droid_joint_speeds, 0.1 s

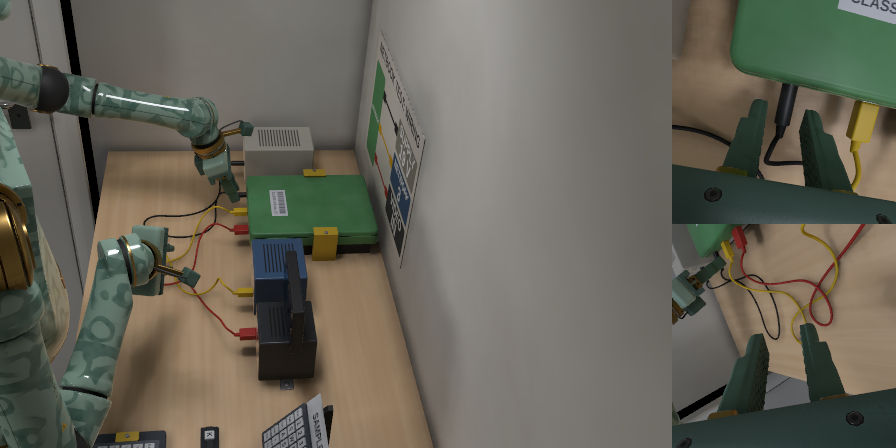R joints 3 17 -46 131 33 -80 110, 328 24 163, 49 59 -64, -33 -55 -76, 26. L joints 46 38 -54 73 72 -70 25, 568 286 54, 35 -13 -93, -36 -93 -1, 27. Torso joints 414. Base. Camera 51 -929 1064, 42 65 -64, 87 -49 8

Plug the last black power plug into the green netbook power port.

[0.00, 0.00, 0.00, 0.00, 0.00, 0.00, 0.00, 0.77, 0.00, 0.28, 0.04, 0.53, 0.15, -0.30, 0.32, 0.76, 0.000, 0.000, 0.000, 0.00]
